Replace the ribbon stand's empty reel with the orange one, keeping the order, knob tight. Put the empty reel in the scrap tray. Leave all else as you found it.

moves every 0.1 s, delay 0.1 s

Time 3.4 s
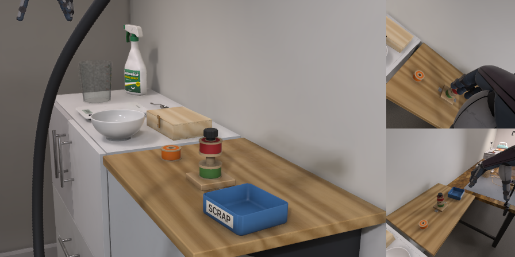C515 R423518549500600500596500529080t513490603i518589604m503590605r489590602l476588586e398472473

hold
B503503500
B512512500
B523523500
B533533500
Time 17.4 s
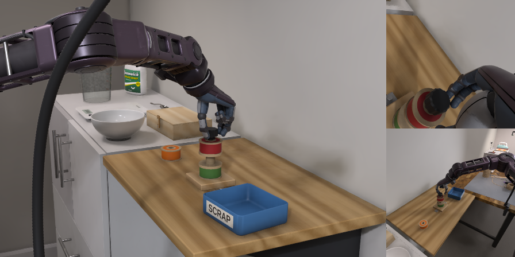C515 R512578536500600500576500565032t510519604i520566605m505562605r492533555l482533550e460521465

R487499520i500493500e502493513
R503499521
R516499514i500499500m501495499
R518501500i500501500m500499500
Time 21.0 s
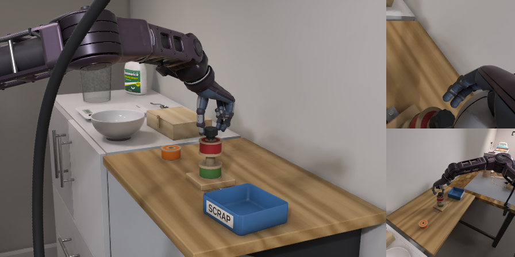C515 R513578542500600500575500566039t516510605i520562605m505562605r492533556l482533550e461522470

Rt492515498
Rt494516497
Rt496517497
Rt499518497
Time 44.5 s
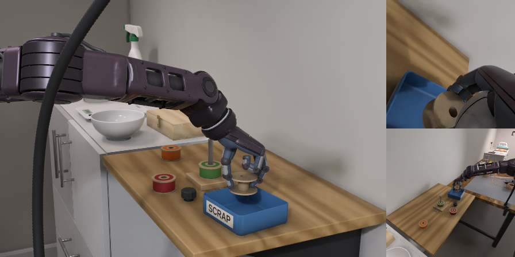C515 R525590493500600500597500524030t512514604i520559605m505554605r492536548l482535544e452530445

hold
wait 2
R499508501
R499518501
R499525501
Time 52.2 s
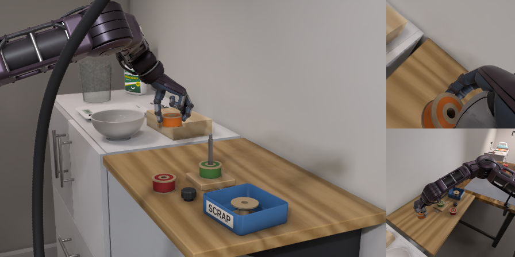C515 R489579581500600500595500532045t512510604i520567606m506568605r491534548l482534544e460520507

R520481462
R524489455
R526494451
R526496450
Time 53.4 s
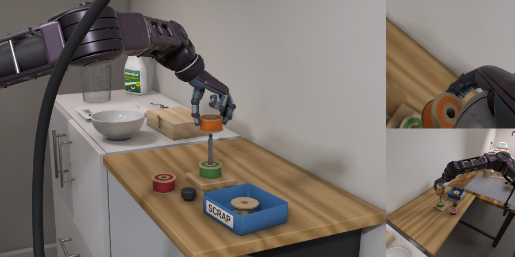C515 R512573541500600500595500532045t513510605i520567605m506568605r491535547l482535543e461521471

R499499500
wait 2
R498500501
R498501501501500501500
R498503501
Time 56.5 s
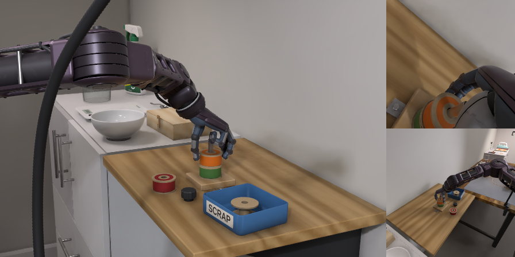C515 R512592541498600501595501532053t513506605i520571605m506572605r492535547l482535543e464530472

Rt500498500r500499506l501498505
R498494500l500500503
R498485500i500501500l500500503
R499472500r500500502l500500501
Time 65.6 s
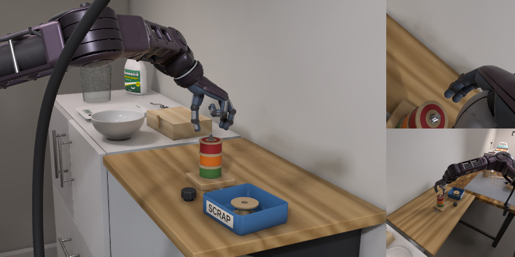C515 R511574539501600499595499532047t513510605i520568606m505572606r492534556l482532550e461520470

R478505456t500505499i499496499m500498499r500500499l500501499
R478515454t500502500i500499500m500497500r500500499l500501500
R480524460t500503500i500498500m500496500
R485535472500500501500t500499500i500501500m500498500r500500501l500500501e490517473
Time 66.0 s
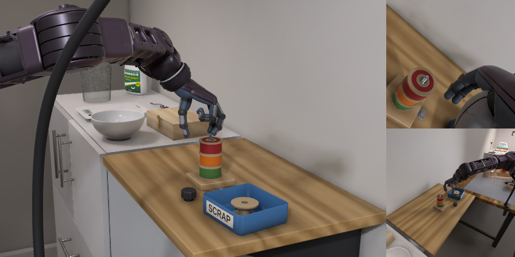C515 R504575524501600500595499532041t513513604i520566605m505568605r492534555l482533549e455521454

R490542484r500500501e496518485
R495542493e501518494
R498534498
R499522500
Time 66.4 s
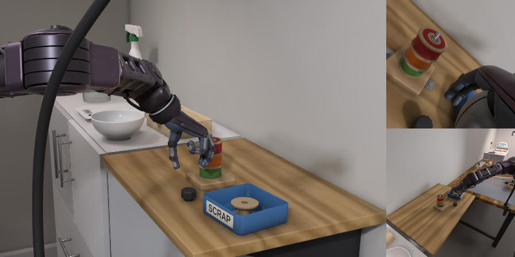C515 R500590515500600500595500532042t513512604i520566605m505566605r492534556l482533550e453528447

hold
hold
R499499501
hold
R499500501
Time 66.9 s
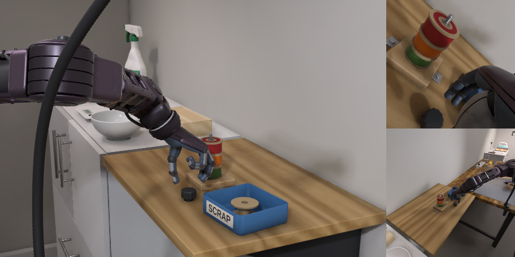C515 R500596515500600500595500532042t513512604i520567605m505566605r492534556l482533550e454531447

R499505501
R499511501
R499515501
R498515501t500505500i500495500m500495500
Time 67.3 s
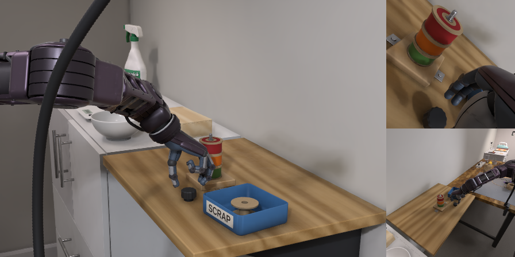C515 R500599515500600500595500532042t513512604i520567605m505566605r492534556l482533550e454532447

R499511501
R499509501t500505500m500495500
Rt500504500i500496500m500495500
Rt500504500i500496500m500495500
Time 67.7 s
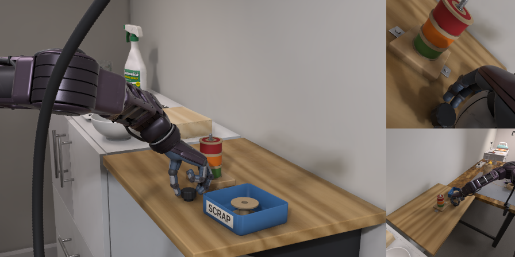C515 R500603515500600500595500532033t513516604i520562605m505562605r492534556l482533550e455535448

Rt500504500i500496500m500495500
Rt500499500i500496500m500499500
Ri500496500
Ri500496500m500501499
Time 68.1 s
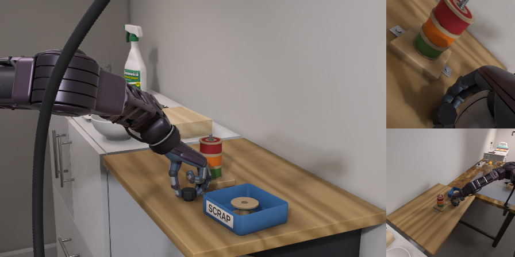C515 R500604515500600500595500532028t513518605i520558605m505558606r492534556l482533550e455535448

Rt500506499i500500499m500497499r500500499
Rt501511498i500499499m500495498r500500498l500500498
Rt501508499i500500499m500496500r500500497
R499495501t500507499i500498500m500496499l501500498
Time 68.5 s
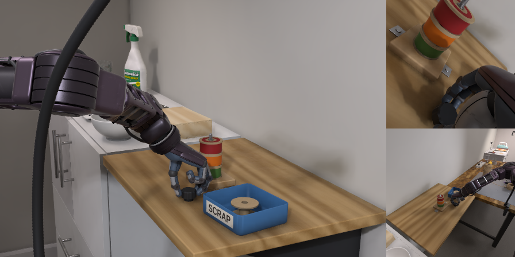C515 R500604515500600500595500532026t513519604i520557605m505558605r492534555l482533549e455535448

R499485501t500507499i499497500m500495499r500500498l501500498
R499471501500497500500t500508498i499496499r500500498
R499457500500493500500i499496499m500494498r500500498l500500498
R499449502500489500500r500500498l500500498e489475491
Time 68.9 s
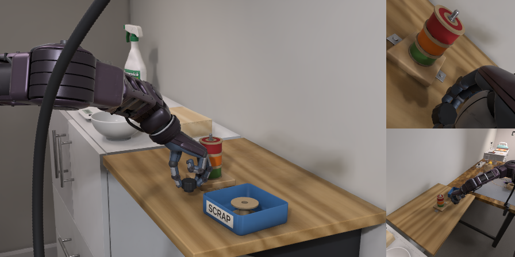C515 R500597515500600500594500534026t513519604i520557605m505558605r492534552l482533547e454533447

R501445505500487500500e490473495
R505449512500486500500t500509499r500500498l500501498
R509458522500486500500
R514470533500487500500
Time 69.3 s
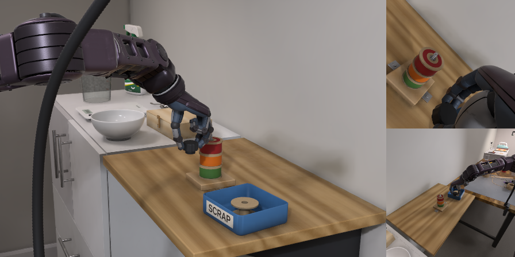C515 R500579517500600500588500548026t513519604i520557605m506557605r492534550l482533545e451523446

R520481543500487500500r500501499l500501499
R522491546500488500500
R520498542500491500500r500501499l500501499
R514505531t501511498m499494498
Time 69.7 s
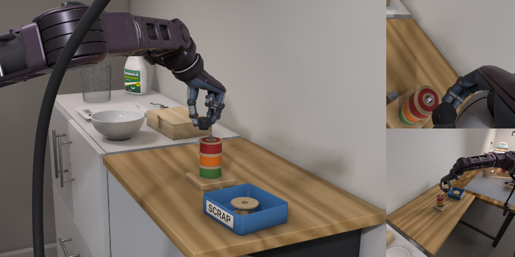C515 R508570534500600500577500564026t513519605i520557605m506557605r492534548l482535544e457520458

R507511518t501512497i500496499m499493498r500501499
R503512509t501511498m500494498
R500508503t500508498i500497499m500495498
Rr499501499
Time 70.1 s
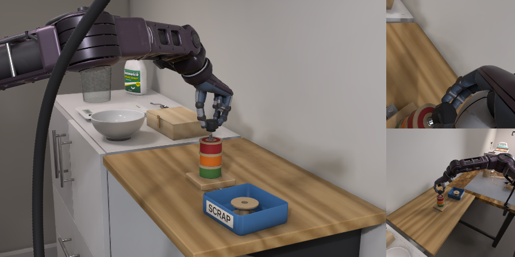C515 R512574540500600500576500565025t513519605i520557605m505557605r492535548l482535543e461522467

hold
Ri499497500
hold
R498500500
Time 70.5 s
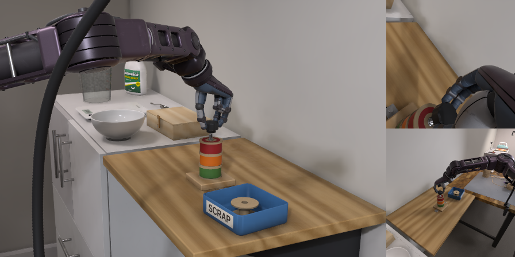C515 R512574541500600500576500565026t513519604i520557605m505557605r491536547l482535543e461522467

R497501500
R497502500
R498503501
R499504501500499500500
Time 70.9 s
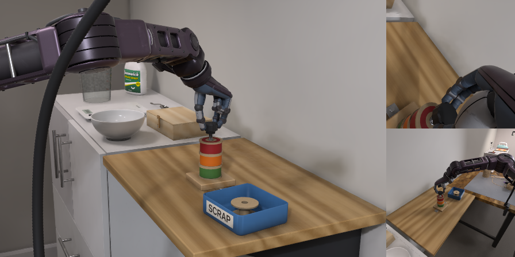C515 R511575540500600500576500565026t513519604i519557605m505557605r491536547l482535543e461523467

R499505501
R499504500
R499502500
hold
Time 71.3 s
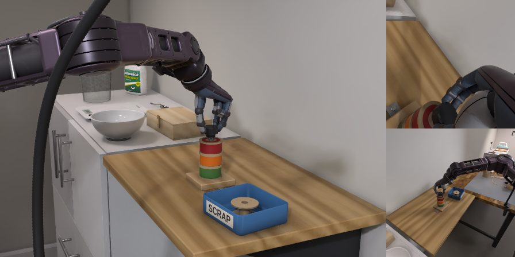C515 R511577540500600500575500566026t513519604i519557605m505557605r491536547l482535543e461524467

hold
hold
R498499501500504500500
R498499501500509500500e499492504
R499499501500518500500
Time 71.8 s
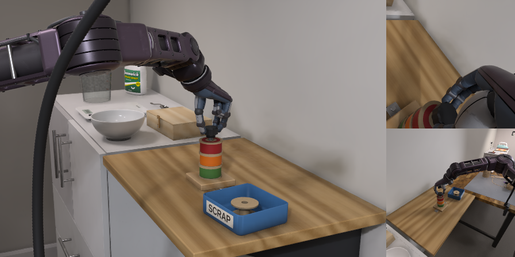C515 R511577540500600500577500564026t513519604i519557605m505558605r491536547l482535543e461524467

R499499500500526500500
R498500500500531500500
R498500500500532500500
R498500501500532500500
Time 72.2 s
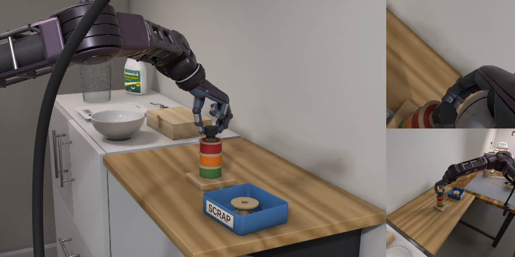C515 R511577540500600501594500534025t513519604i519557605m505558605r491536547l482535543e461519471

R498500501499532500500t500509499i500496499m500493498
R498500501499532500500t500510498i500495499
R498500501499531500500t500508498i500496499m500494498e499491529
R498500501500523500500t500502500i500499500m500498500
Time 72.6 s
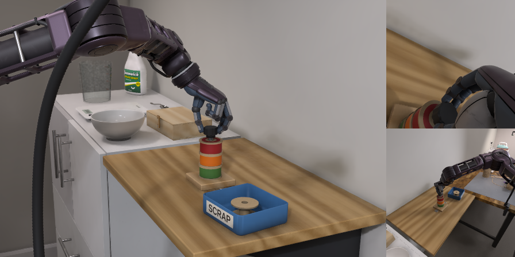C515 R511577540500600500600500492025t512520604i520557605m505558605r491536547l482535543e461517480

R498500500500514500500t500499500i499501500m500501500
R498500500500506500500t500497500i499503500m500503500
R499500500
R503499500
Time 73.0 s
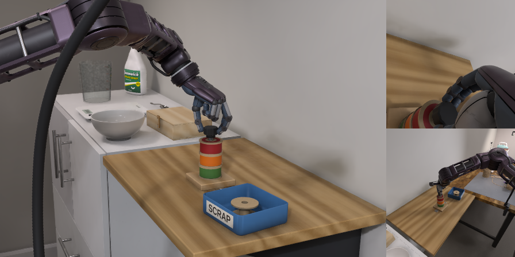C515 R511577540500600500597500474029t512518604i520559605m505560605r491536547l482535543e461515486

R508499500t501500500
R510499508500496500500i500502500r500499502l500499502
R508499515500491500500
R495500516500488500500t501506500
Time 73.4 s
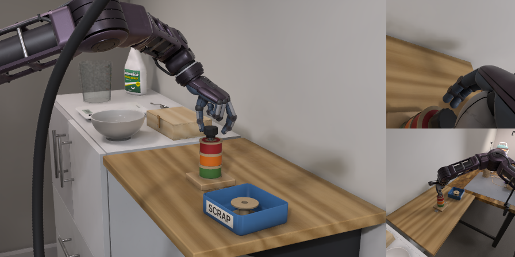C515 R514577542500600500597500477036t512512605i519561605m505561605r491535548l481535544e461516487

R482500510500487500500t501507499r500500501
R481499497500488500500t500503500r500500502l501500501
R491498484500488500500t500501500r500499504l500500501
R497499476500488500500t500499500l500500501
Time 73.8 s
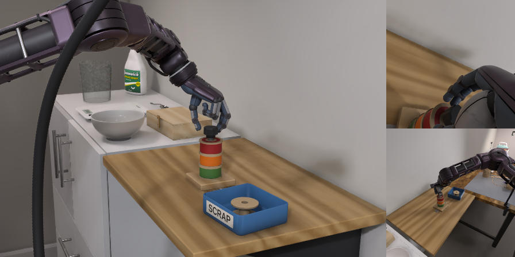C515 R510577544500600500600500494032t513518604i519562605m506565606r491535550l482534545e461515485

R499500475500488500500l500500501
R508500484500488500500i500498500m499496499l500500501
R518500497500488500500m500499499
R514500511500488500500m500501500r500500501l500500501e503504506
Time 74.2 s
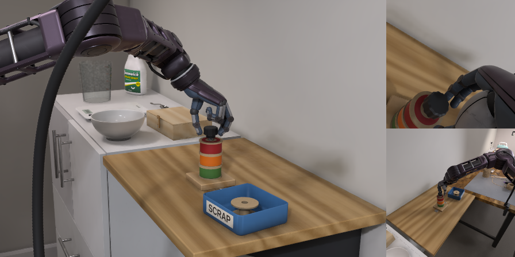C515 R512577536500600500599500510032t513517604i520563606m505561605r491534553l481534547e460516474

R502500520500488500500m500501500r500500502
R495499524500488499500
R493499525500488500500l501500501
R486499515500488500500t507508500
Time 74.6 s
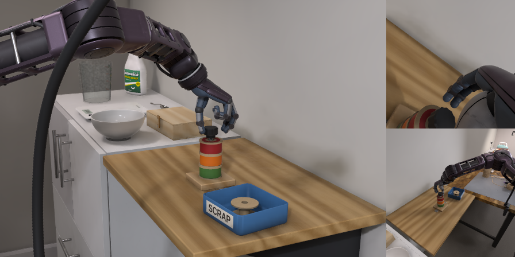C515 R513577542500600500596500526039t508510604i520562606m505562605r491534555l481534548e461517476

R480500501500488500500t505510500
R487500487501488499500t502504500l500499501
R500499481501488500500t499500500
R508499478500488500500m500499500
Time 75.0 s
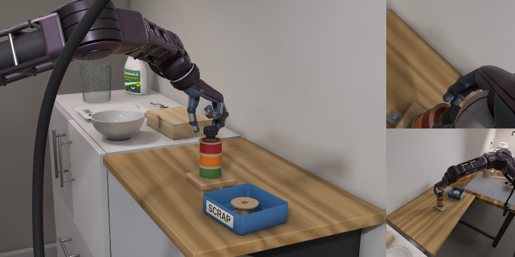C515 R509577542501600501591499542031t514519604i520562606m506564605r491534555l482534549e461518473

R510500479499489500500
R514500492499488500500m500497500l501500501
R517500507500488500500m500499500
R508500517500488500500
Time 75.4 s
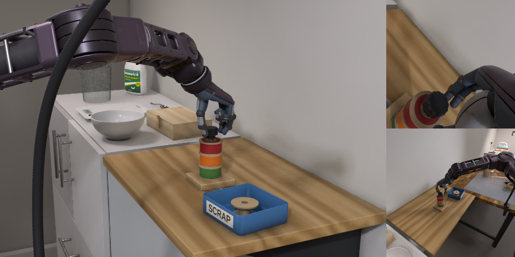C515 R514577537500600500583500556032t513517604i520562606m505562605r491534555l482533549e460521466

R494500519500489500500
R486499519500493500500
R483499520t505504500
R481499511t507508500
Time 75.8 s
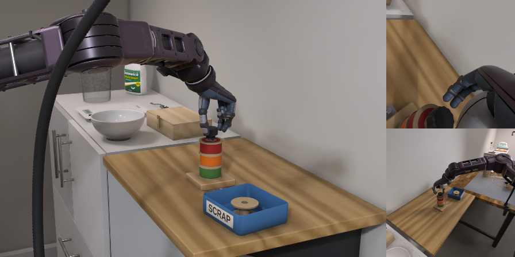C515 R514577541500600500576500565038t507511604i520562606m505561605r491534555l482533550e461523470

R480500497t506510500e494492487
R492500484500500500500t502505500e494496483
R506499482t499500500e497502488
R515499481e498505490
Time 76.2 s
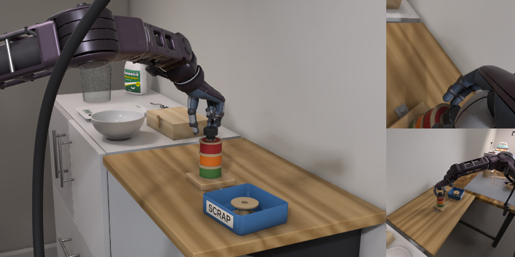C515 R508577541500600500575500566031t514519604i520562606m506565606r491534555l482533550e460520467

R515500482t499498500
R515500493
R515500509
R505500518
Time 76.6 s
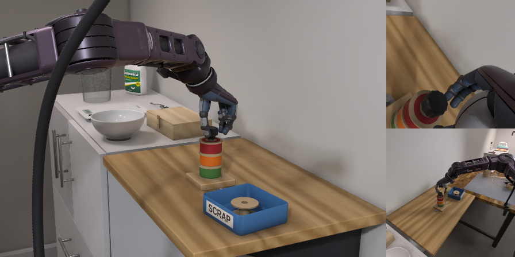C515 R514577536500600500575500566032t513517604i520563606m505562605r491534555l482533550e460523465

R493500517
R488499510
Rt505504500
Rt507506500
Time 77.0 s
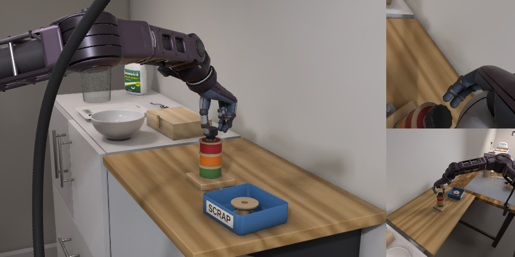C515 R514577541500600500575500566037t508512604i520562606m505562605r491534555l482533550e461522470

Rt507507500
Rt506509500
Rt505510499
Rt504512499
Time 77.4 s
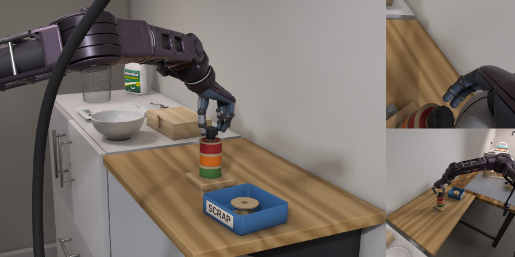C515 R513577541500600500575500566038t513511605i520562606m505562605r491534555l482533550e461522470

Rt503512499
Rt502513499
Rt501514498
Rt500514498
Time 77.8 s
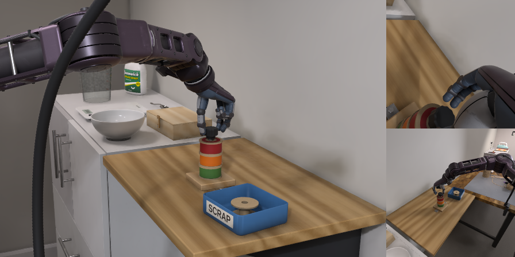C515 R513577541500600500575500566036t516512605i520562606m505562605r491534555l482533550e461522470

Rt499515498
Rt498515497
R498500509t498516497
R494500515t498516497
R487500511t499517497
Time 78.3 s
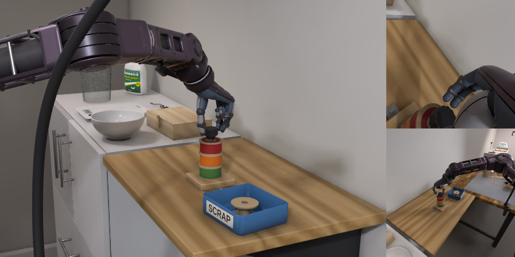C515 R512577542499600500575500566036t514513605i520562606m505562605r491534555l482533550e461522470

R482500497t498516497
R490500486t498509498
R503499482t499495501
R513499482t500489502
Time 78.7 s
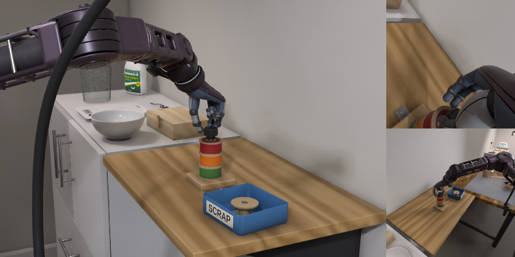C515 R508578543500600500575500566020t513529602i520562606m505562605r491534555l482533550e460521468

R516500479t499487502e498503490
R518501488t496489501m499496499
R517500504t498495501m499498500
R507500517t500499500m499500500
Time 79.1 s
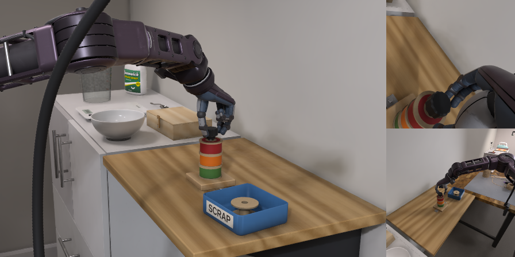C515 R514578536500600500575500566032t513518604i520563606m505562605r491534555l482533550e460522465

R493499519m500501500
R485499518
R484499519t505504500
R482499512t506507500
